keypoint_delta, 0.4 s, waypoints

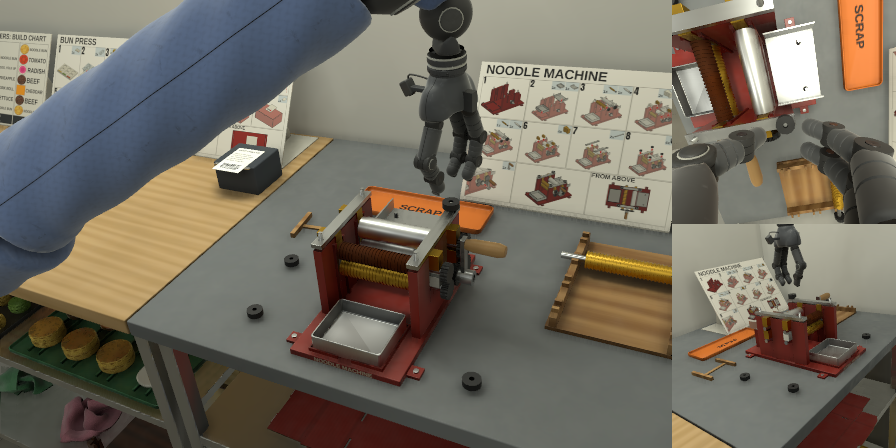R 132 531 989, 0 100 0, 69 0 73, 40, tips 0 -32 177, 15 30 178, -15 31 178. Base. Camera 760, -6 52 85, 99 11 0

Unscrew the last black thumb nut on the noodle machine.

R499513501496500513505501485t500502500i500499500m500498500 B500500500
